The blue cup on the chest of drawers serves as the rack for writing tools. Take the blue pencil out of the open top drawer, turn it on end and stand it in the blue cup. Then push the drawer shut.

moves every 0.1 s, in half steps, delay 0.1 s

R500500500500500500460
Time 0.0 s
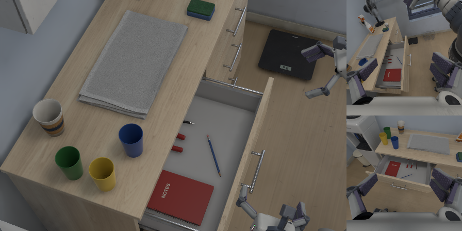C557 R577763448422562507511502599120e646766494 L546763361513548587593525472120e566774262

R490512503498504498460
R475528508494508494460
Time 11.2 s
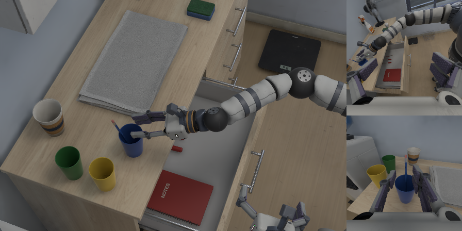C557 R466803434405530508509501600041e579785458 L545763361513548587593525472120e566774262

R610518469493498464500e538464547
R606526468493500462500e531468532
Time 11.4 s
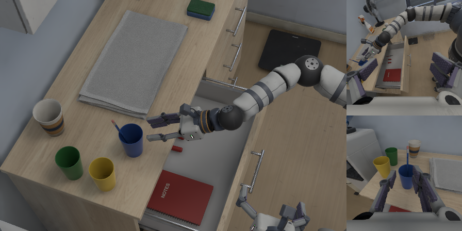C557 R480805430410542506508503600041e586779467 L546763361513548587593525472120e565774263

R604530466493500464500e526470524
R604534466493502464500e521476518
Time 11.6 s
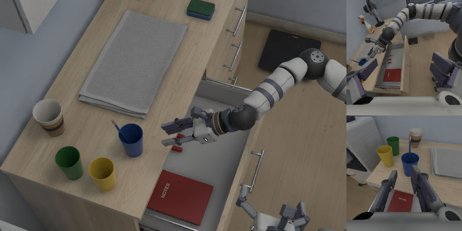C557 R488807428414550506509504600026e588777469 L546763361513548587593525472120e566774263

R604542464493502462500e515480511
R605542462493502464500e513484509
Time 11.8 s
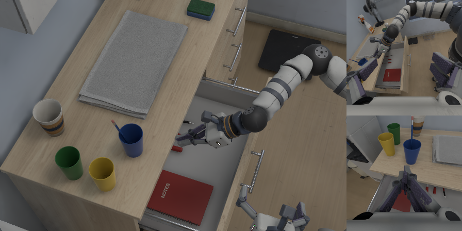C557 R498810425420559505510505599000e590775471 L545763361513548587593525472120e565774263

R605548464493502466500e511492509
R604550466496504468500e504498504
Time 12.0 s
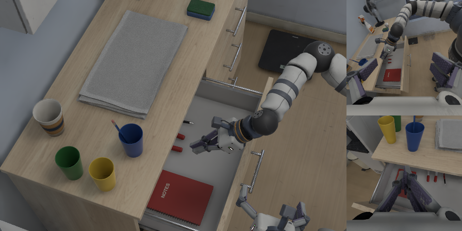C557 R509814421427568504511507599000e591773472 L545763361513548587593525472120e566774263

R600552466498504472500
R600558466498504474500
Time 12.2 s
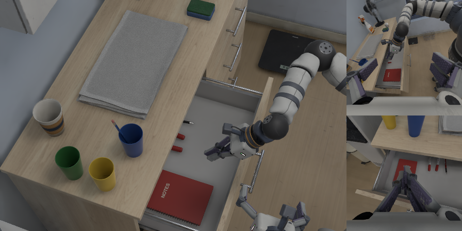C557 R521820416435576504513507599000e592773473 L546763361513548587593525472120e566774262

R598564468498504478500e491512493
R596568470500506480500e485520489
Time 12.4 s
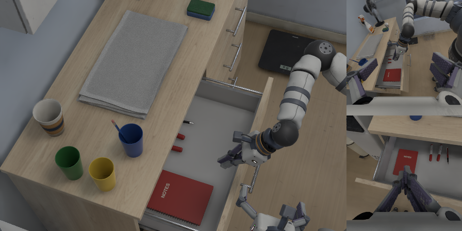C557 R531826413441580504515506599000e592773473 L546763361513548587593525472120e566774262

R590576473503506484500e479528484
R583584478505506490500e474532478
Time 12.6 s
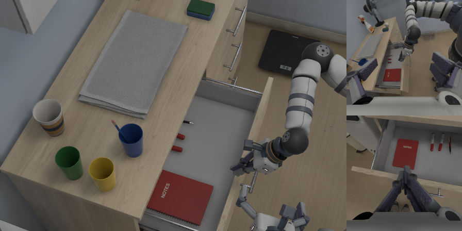C557 R540834411445583506518505598000e590776471 L546763361513548587593525472120e566774263

R571592486508508495500e470542472
R556594494510508497500e467550468
